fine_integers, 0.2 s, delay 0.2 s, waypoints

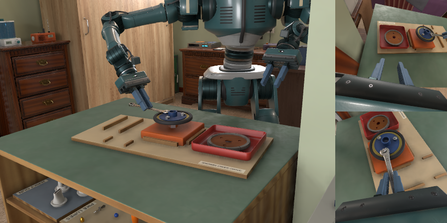R 459 -347 87, 37 51 -78, 82 -57 2, 13. L 445 57 158, 55 -45 -70, -64 -77 -1, 36. Base. Camera 1516 -157 396, -95 -11 -30, -10 99 -4
45935,-34679,8679,-23980,-12659,-8595,1315,44534,5694,15759,25254,-9085,10594,3597,0,0,0

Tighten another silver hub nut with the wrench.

43944,-33202,8600,-26032,-9513,-9122,0,44470,5641,15782,25341,-8968,10594,3597,-6,4,1
